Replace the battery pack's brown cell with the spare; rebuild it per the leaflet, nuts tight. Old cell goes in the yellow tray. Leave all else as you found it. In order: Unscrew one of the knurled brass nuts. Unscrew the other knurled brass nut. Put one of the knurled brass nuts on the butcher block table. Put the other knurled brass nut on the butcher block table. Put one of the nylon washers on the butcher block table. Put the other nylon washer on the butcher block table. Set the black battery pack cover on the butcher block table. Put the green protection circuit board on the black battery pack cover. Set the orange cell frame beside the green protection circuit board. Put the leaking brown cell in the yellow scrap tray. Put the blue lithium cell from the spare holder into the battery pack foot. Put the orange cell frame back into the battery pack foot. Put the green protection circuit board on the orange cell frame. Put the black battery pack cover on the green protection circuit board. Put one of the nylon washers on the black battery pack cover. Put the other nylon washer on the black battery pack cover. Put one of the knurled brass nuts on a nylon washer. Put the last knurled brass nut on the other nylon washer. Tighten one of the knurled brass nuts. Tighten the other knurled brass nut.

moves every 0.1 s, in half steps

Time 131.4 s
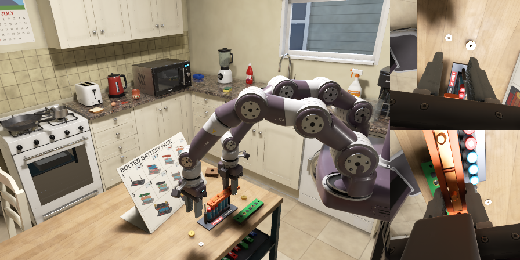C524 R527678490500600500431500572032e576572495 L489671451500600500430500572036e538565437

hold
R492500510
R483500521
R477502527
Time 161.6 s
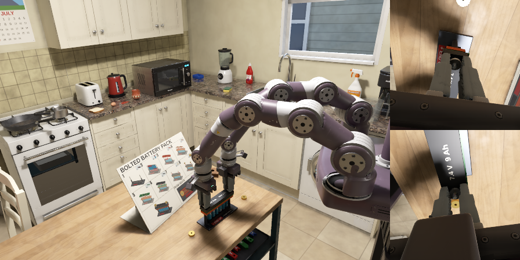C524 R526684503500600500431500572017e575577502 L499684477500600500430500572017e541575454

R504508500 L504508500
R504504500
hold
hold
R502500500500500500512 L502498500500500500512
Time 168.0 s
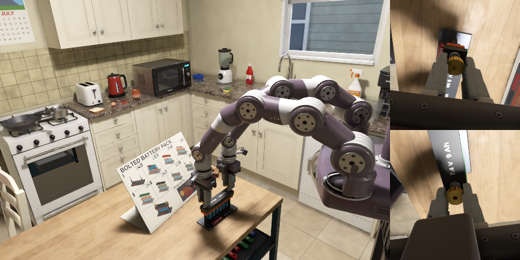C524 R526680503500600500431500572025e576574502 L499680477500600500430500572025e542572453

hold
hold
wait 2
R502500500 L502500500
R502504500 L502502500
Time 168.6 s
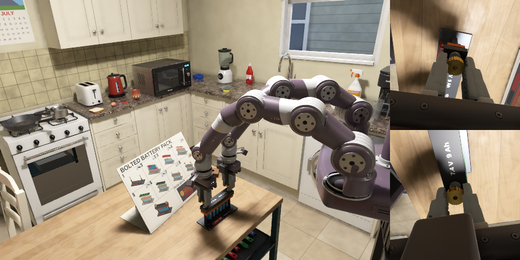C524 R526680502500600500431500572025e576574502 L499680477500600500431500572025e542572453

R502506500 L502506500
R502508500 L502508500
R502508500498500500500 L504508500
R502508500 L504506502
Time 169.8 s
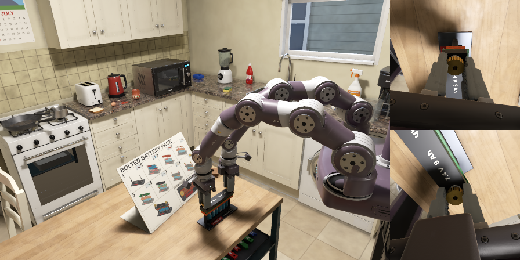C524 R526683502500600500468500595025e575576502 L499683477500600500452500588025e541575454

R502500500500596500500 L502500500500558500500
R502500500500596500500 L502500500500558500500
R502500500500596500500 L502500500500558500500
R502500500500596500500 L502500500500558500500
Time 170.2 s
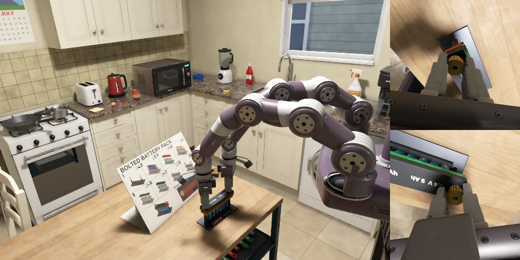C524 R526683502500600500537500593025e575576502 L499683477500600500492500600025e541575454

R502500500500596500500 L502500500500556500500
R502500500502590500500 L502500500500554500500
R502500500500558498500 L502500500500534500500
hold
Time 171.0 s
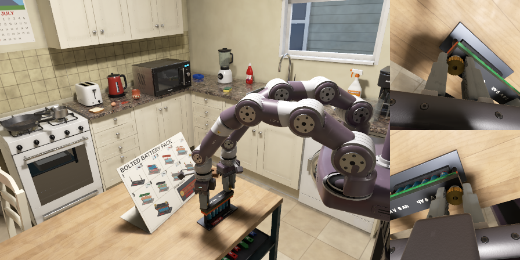C524 R526683502500600500583500556025e575576503 L499683477500600500528500596025e541575454

R502502500500414500500 L502500500500412500500
R502500500500394500500 L502500500500394500500
R502496500498392502500 L502498500500394500500
R504496500498394502500 L504496500498394500500
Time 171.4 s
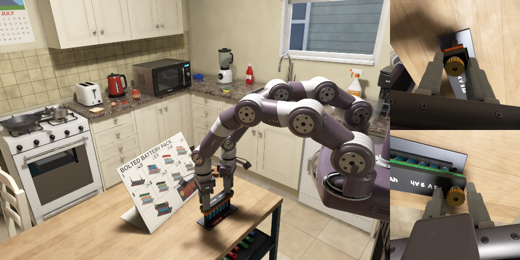C524 R526683502500600500529500596035e575577502 L499684477500600500461500592035e541575454

R504498502500394500500 L504496500498392500500
R502500502500394500500 L502498502498394502500
R502500500498392500500 L502498502500394502500
R502498500498392500500 L502498500500394500500
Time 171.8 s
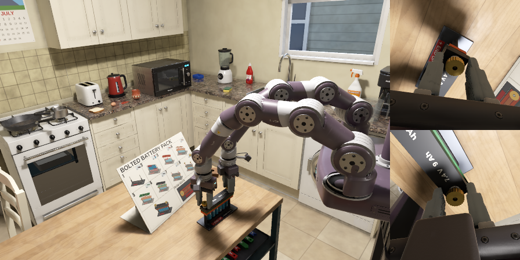C524 R526684502500600500453500588035e575577502 L499684477500600500407500538035e541575454

R504498500500394502500 L502498500500392500500
R502498500500394502500 L502498500498392500500
R504498500500394500500 L502498500498394500500
R502498500498394500500 L502498500500394500500
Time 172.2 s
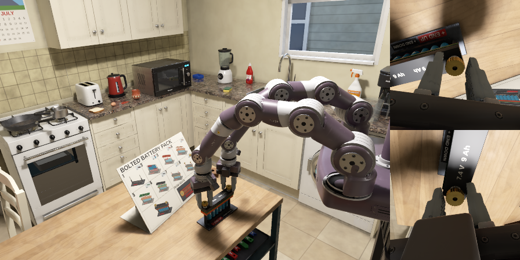C524 R526683502500600500405500530035e575577502 L499684477500600500408500462035e541575454

R502498500498394500500 L502498500500394500500
R502498502498394500500 L504498500500394500500
R504498500500394502500 L502498502500394500500
R504498500500394502500 L502498502500394500500
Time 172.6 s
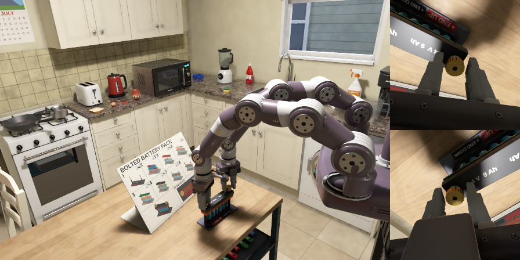C524 R526683502500600500411500455035e575577502 L499684477500600500461500408035e541575454

R502498500498406500486 L502496500498408500486
R502498502500478500500 L504498500498480500500
R502500502500558500500 L502498500500558502500
R502500500500600500500 L502498500502598500500
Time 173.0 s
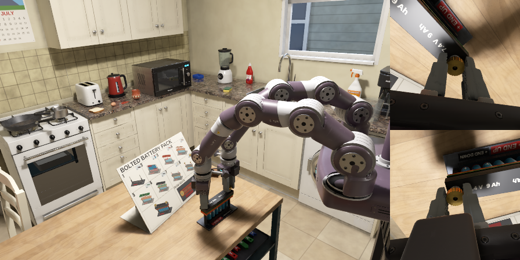C524 R526683502500600500421500439025e575577502 L499684477500600500478500402025e541575454

R502500500502608500494 L504498500500606500500
R502500500502608500500 L504498500500608500494
R502500500502606500500 L502498500502608500500
R502500500502606500500 L502498500500606500500
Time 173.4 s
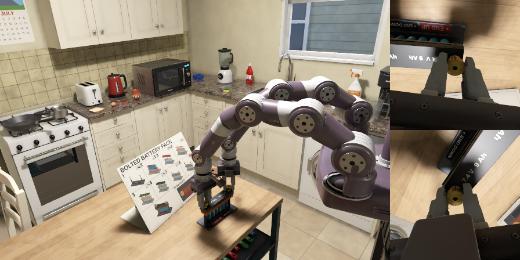C524 R526683502500600500401500513025e575577502 L499684477500600500416500446025e541575454

R502500500500606500500 L502498500500606500500
R502500500500606500500 L502498500500606500500
R502500500500606500500 L502498500500606500500
R504500500502608500500 L502498500500608500500
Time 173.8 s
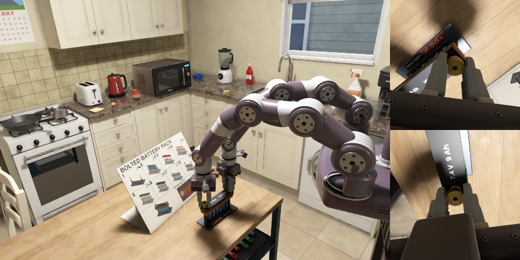C524 R526683502500600500438500578025e575577502 L499684477500600500402500520025e541575454

R504500500502608498500 L502498500502608500500
R504500500500606498500 L502498500502606500500
R502500500500606500500 L502498500500606500500
R502500500500608500500 L502498500500606500500
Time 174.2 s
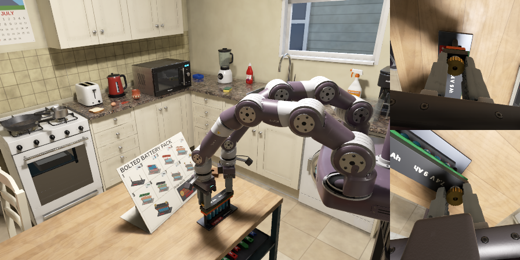C524 R526683502500600500511500599025e575577502 L499684477500600500445500583025e541575454

R502500500500608500500 L502498500500606500500
R502500500502606500500 L502498500500606500500
R502500500502598500500 L502498500500600500500
R502500500502564500500 L502498500500564500500
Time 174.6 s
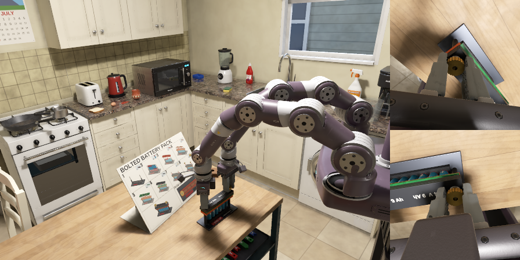C524 R526683502500600500577500564025e575577502 L499684477500600500517500598025e541575454

L502498500500524500500
hold
hold
R502498500500456500510 L502498502500458500510
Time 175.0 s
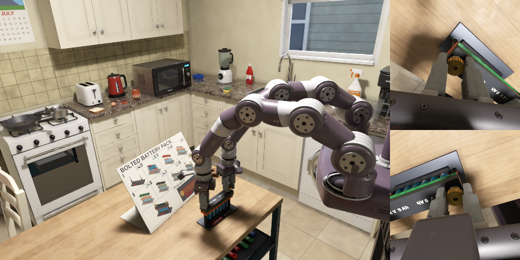C524 R526684503500600500583500555025e575577502 L499684477500600500528500596025e541575454

R502498500498412500500 L502498502500414500500
R502498500498394500500 L502498500500394500500
R502498500500394502500 L504498500500394500500
R504498500500394502500 L504498500498394500500
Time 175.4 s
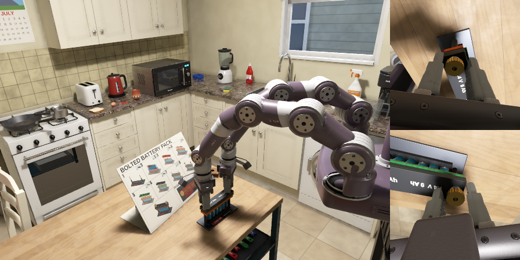C524 R526684502500600500529500596035e575577502 L499684477500600501461500592035e541575453

R504498500500392500500 L504498500498392500500
R502498502498392500500 L502498500498392502500
R502498500498394500500 L502498500500394502500
R502498500500394500500e494498500 L504498500500394500500e502502500
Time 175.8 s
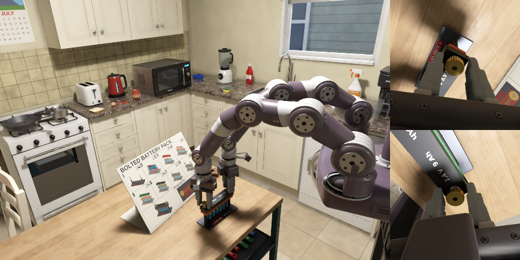C524 R526684502500600499453501588035e575577503 L499684477500600500408500538035e541575454

R502498500500392500500 L504498500500394500500
R504498500498394500500 L502498500500394500500
R504500500498394502500 L502500500500392500500
R502498502498394502500 L502496500498392500500
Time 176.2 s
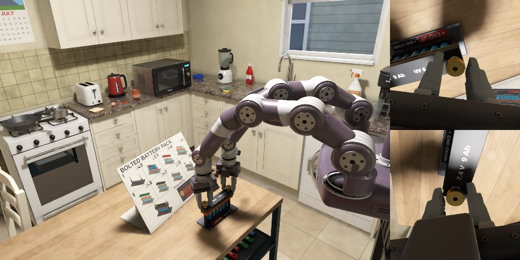C524 R526684502500600500405500530035e575576502 L499684477500600500408500462035e541576453

R502498502500394500500 L502496500498394500500
R502498500500394500500 L502498502500394500500
R504498500498392502500 L502498500500394500500
R504498500498392502500 L502498500500394500500
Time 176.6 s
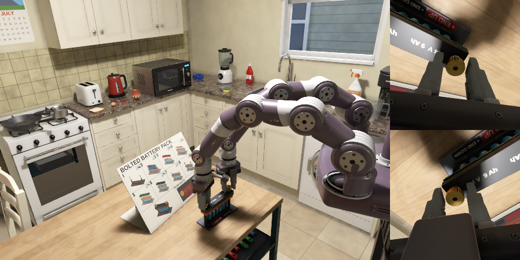C524 R526684502500600500411500454035e575577502 L499684477500600500461500408035e541576454

R502498500500408500486 L502498500500408500486
R502498500500480500500 L504498500500480500500
R502498500500558500500 L504498500500558500500
R502498500502600500500 L504498500500598500500
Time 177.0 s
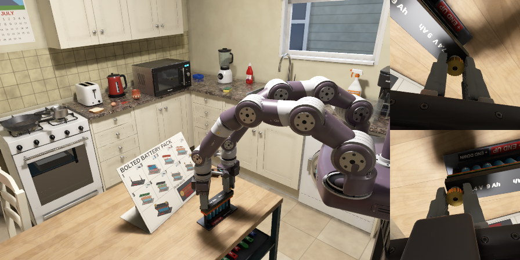C524 R526684502500600500421500439025e575577502 L499684477500600500478500403025e541576454

R502498500502608500494 L504498500500606500494
R502498500502606500500 L504498500502608500500
R502498500502606500500 L504498500502608500500
R502498500502606500500 L504498500500606500500
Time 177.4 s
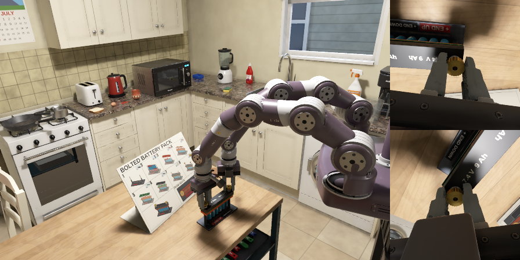C524 R526684502500600500401500513025e575577502 L499684477500600500415500447025e541576453

R502498500500608500500 L502498500500606500500
R502498500500608500500 L502498500500606500500
R502498500502606500500 L502498500500606500500
R502498500502606500500 L502498500500608500500
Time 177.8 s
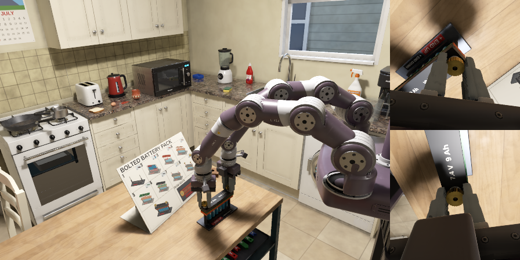C524 R526684502500600500438500579025e575577502 L499684477500600500402500521025e541576454

R502498500500608500500 L502498500500608500500
R502498500500608500500 L502498500500606498500
R502498500502606500500 L502498500502606498500
R502498500502606500500 L502498500502606500500
